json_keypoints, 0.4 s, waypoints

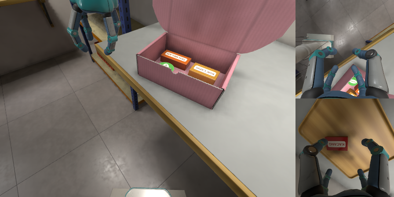R 170 -788 861, -4 -8 -100, 79 61 -8, 107, tips 0 -60 123, 59 0 123, 0 60 123, -60 0 123. L 454 125 923, -1 20 -98, 67 73 14, 54, tips 0 34 123, 34 0 123, 0 -33 123, -34 0 123. Base. Head 1 51. Camera 152 2 1090, 63 1 -78, 2 -100 0
{"right": {"points": [174.3, -778.8, 980.5, 120.0, -826.7, 865.7, 219.9, -749.3, 856.1], "thumb": [0.0, -60.0, 123.2], "index": [59.5, 0.0, 123.2], "middle": [0.0, 60.2, 123.3], "ring": [-59.8, 0.0, 123.3]}, "left": {"points": [455.2, 101.6, 1040.4, 478.4, 152.2, 927.9, 429.3, 98.5, 917.6], "thumb": [0.0, 33.6, 123.4], "index": [33.7, 0.0, 123.1], "middle": [0.0, -33.3, 122.9], "ring": [-33.8, 0.0, 123.2]}, "base": [0.0, 0.0, 0.000], "head": [0.024, 0.889]}

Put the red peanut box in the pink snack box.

{"right": {"points": [153.3, -809.0, 975.5, 99.2, -858.5, 861.4, 197.7, -779.5, 850.7], "thumb": [0.0, -59.7, 123.2], "index": [59.2, 0.0, 123.2], "middle": [0.0, 60.6, 122.9], "ring": [-60.6, 0.0, 123.1]}, "left": {"points": [455.7, 101.2, 1039.8, 478.7, 151.5, 927.1, 429.3, 97.4, 917.1], "thumb": [0.0, 33.8, 123.4], "index": [34.0, 0.0, 123.3], "middle": [0.0, -33.7, 123.6], "ring": [-34.0, 0.0, 123.5]}, "base": [0.7, 0.0, 0.000]}
